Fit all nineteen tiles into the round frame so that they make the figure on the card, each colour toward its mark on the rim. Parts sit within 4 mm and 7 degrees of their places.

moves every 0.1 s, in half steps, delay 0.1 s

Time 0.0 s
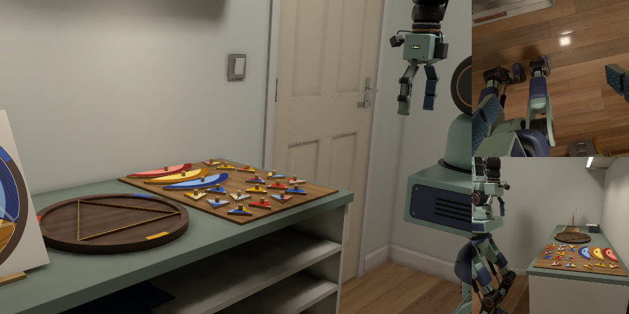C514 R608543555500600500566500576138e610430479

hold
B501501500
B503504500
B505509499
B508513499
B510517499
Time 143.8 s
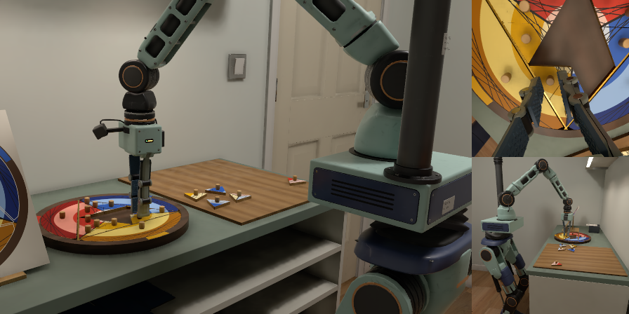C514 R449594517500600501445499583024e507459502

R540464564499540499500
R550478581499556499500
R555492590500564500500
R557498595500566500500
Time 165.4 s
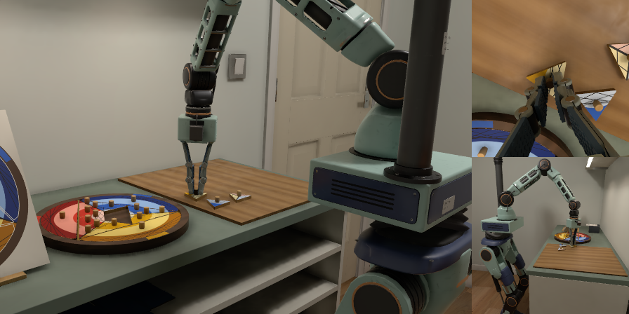C514 R476597568500600500600500499010e507463516

R480454469501462499500e516474470
R473464459501446499500e513478472
R471478453500434500500e512482484
R471490453499428499500
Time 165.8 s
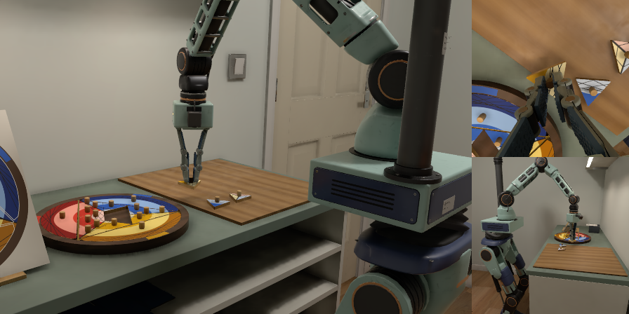C514 R472588563500600501597500525010e510457510

R470494452499428499500
R468496453500430500500
R468498453500428500500
R471500453500428500500
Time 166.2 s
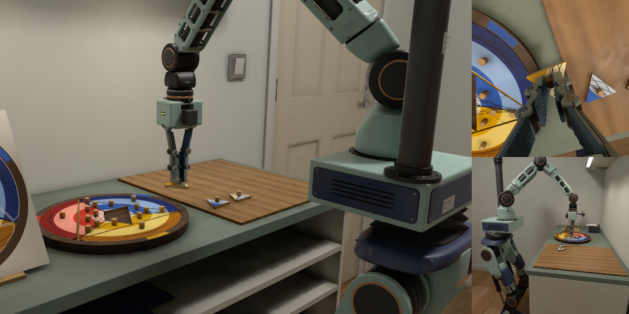C514 R465586552500600500569500572010e512455508

R471500453499430501500
R469500455499430501500
R469500455500430500500
R470502452500428500500
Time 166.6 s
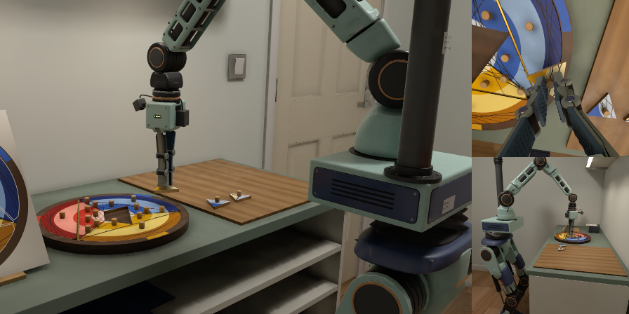C514 R458586541500600500515500599010e512455508

R470500452500428500500
R469500455500430500500
R469500455500430500500e492508494
R471502453500428500500
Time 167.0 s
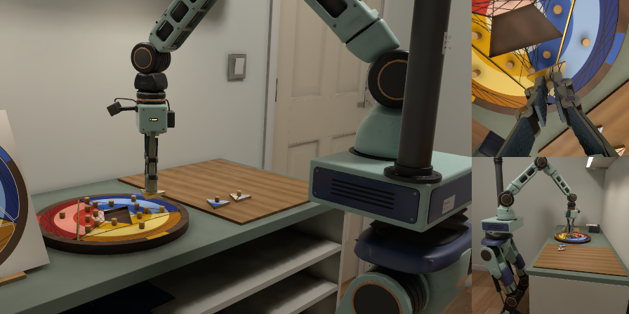C514 R452586532500600500467500594010e511456508

R470504452499428501500
R469508455499430501500
R471512456500434500500
R476518462501446501500
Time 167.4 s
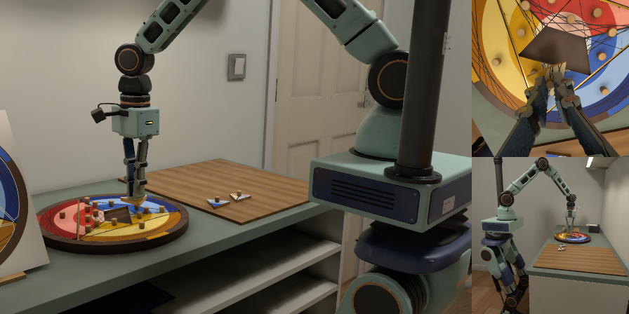C514 R445587522500600500422500563010e509458508

R480524469501460501500
R488524481499478501500
R495522491
R499512499
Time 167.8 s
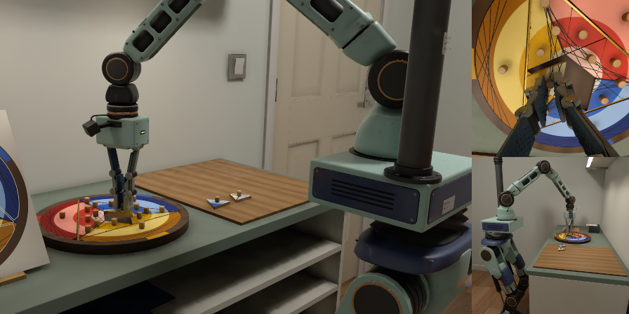C514 R440592515500600500406500535010e505462508

R500504500500500500500
hold
hold
R499502499501500499500
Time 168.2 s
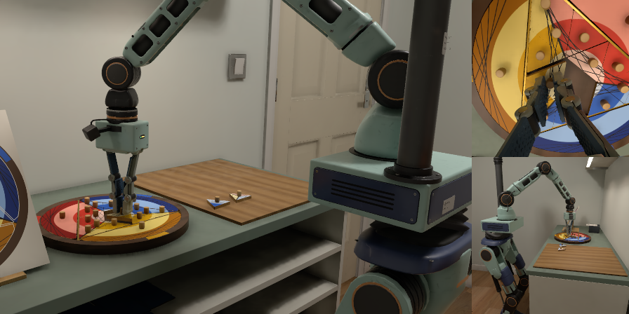C514 R440594515500600500406500535010e504463508

R496506498
R497512500
R500512500
R501510499
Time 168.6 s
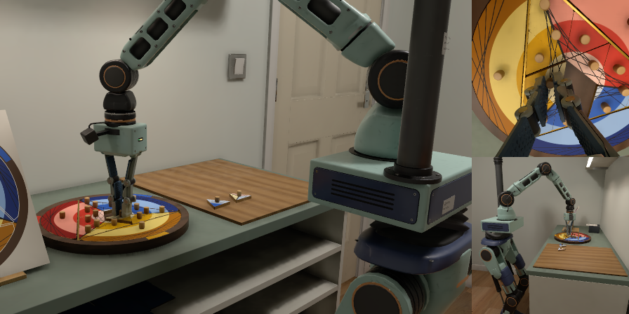C514 R440596514501600500406500535010e503465508

R503506497
R504504499
R503502500
R500502500
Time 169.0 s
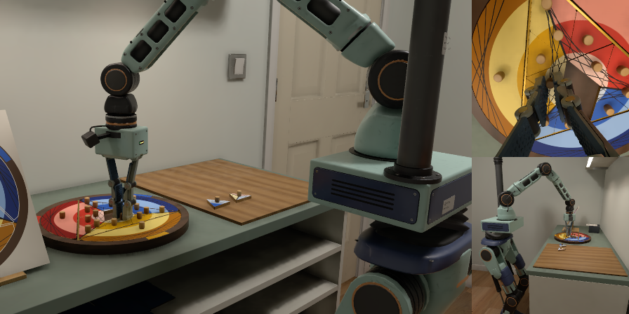C514 R440597514500600500406500535010e503465508

hold
hold
R500502500500500500513
hold
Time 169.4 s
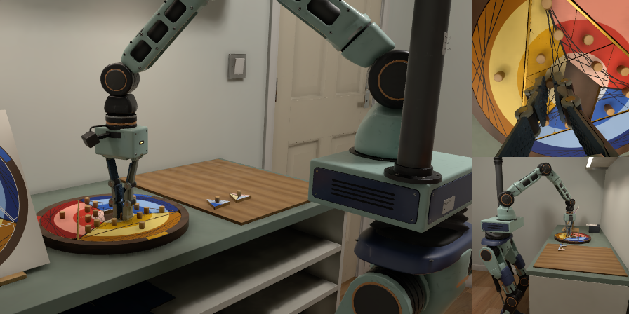C514 R440597514501600500406501535013e503465508

hold
hold
R500492500
R501480501
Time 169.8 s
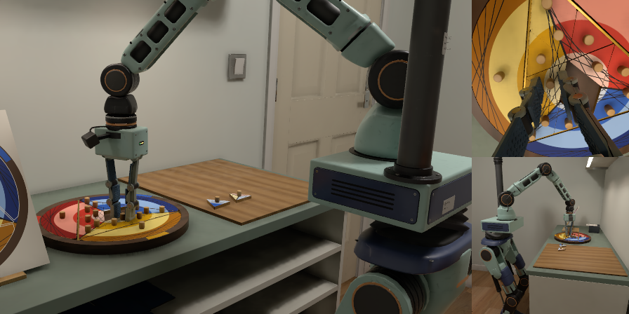C514 R440597514501600500406501535024e502465508

R515466511
R537456529
R557462548
R572478561
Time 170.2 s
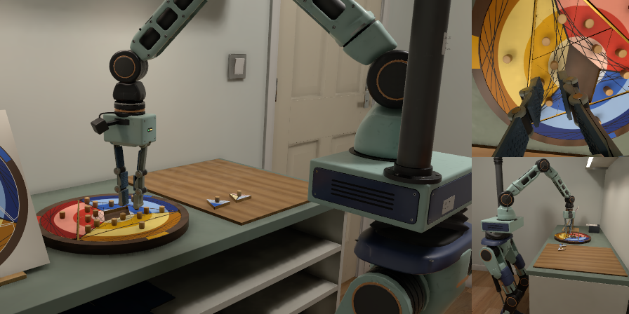C514 R446589518500600501406500535024e507460509

R582492569e546466526
R585496572
R582498569
R583500570
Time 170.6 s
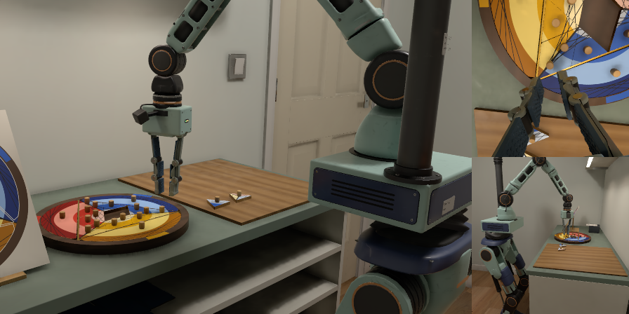C514 R466587535500600500406500535024e521450517

R585502569
R583502567500500500500
R572504561
R562506549
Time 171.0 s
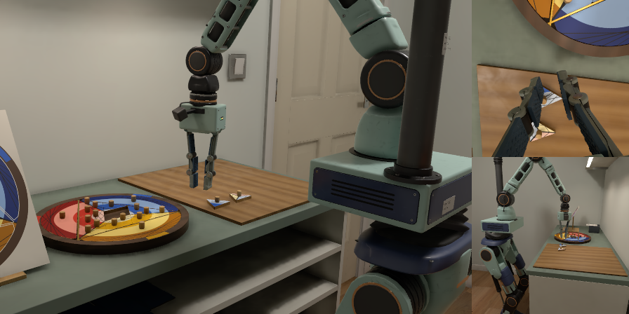C514 R482587548500600500406500535024e528447523

R544510536
R523514519
R509512510501502499500
hold
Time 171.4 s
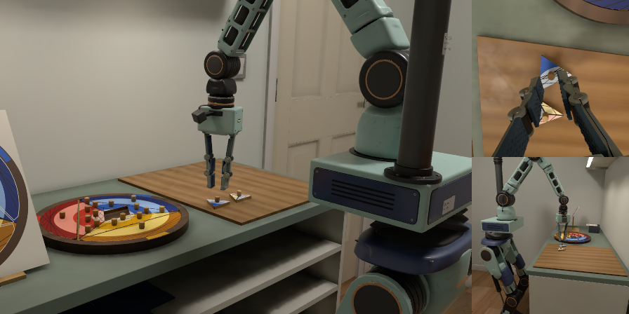C514 R490590554500600500406500535024e533447528

hold
hold
hold
R500510500
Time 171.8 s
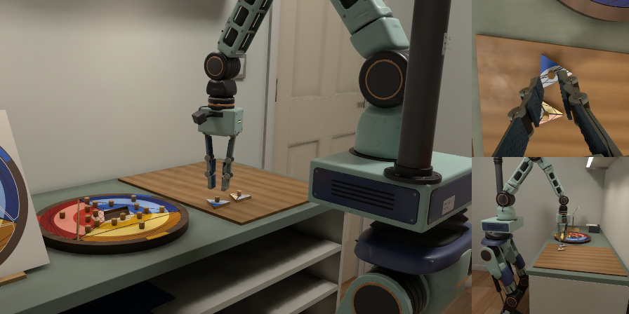C514 R491590555500600500407500535024e532447528

R499522501
R499530501
R499532501
R500526500
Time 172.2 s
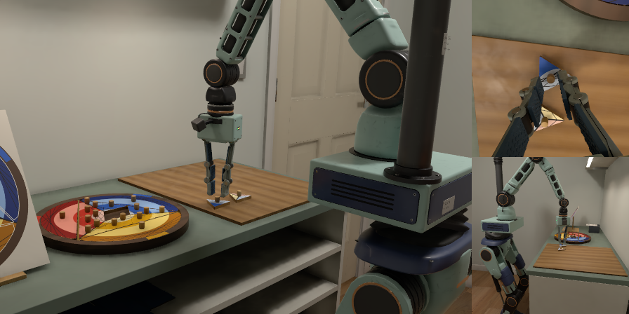C514 R490595555500600500407500535024e530449530

R499516501
hold
hold
R500500500500500500483
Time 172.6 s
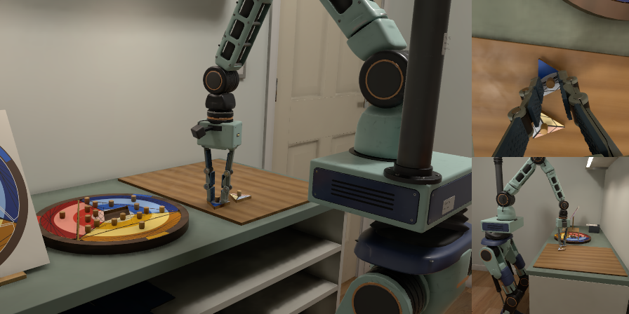C514 R490598555500600500407500536024e527452531

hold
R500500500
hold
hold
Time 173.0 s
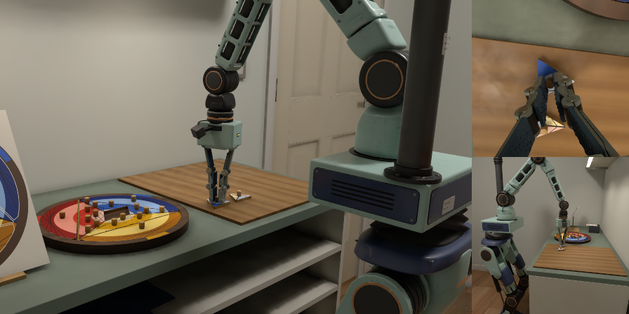C514 R490598555500600500407500535011e527452531

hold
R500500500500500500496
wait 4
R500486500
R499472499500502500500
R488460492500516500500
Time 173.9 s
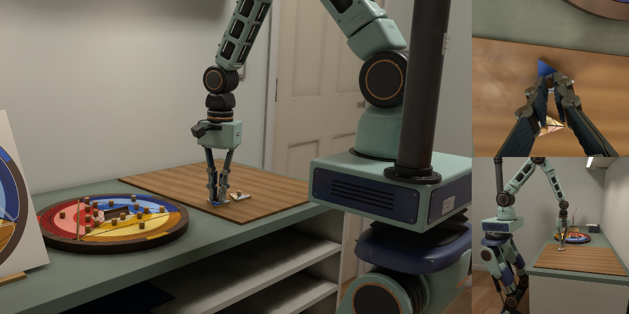C514 R490597555500600500407500535010e528451531

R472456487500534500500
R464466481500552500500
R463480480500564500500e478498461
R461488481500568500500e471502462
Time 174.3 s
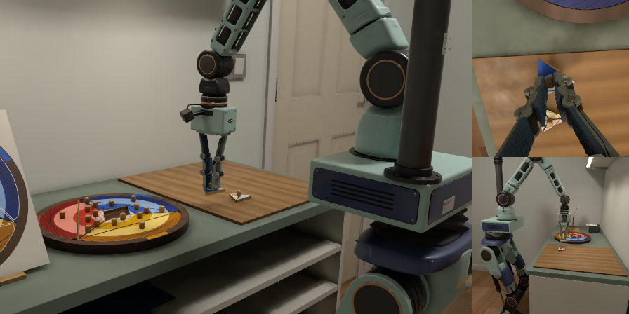C514 R485589552500600500418500557012e529447524

R460492480499568501500e472506466
R461496481499568501500
R461498481500570500500
R461498481500570500500
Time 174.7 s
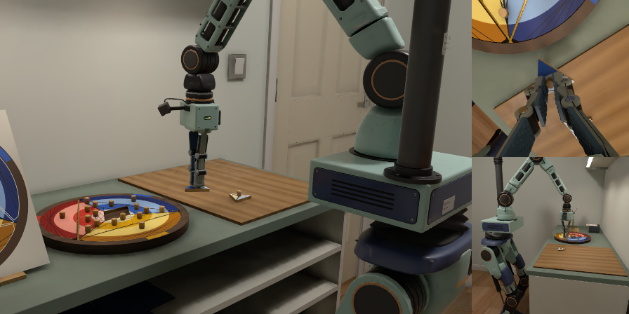C514 R477587548500600500458500591010e523448517

R460500480500570500500
R460500480500568500500
R461500481499568501500
R461500481499570501500
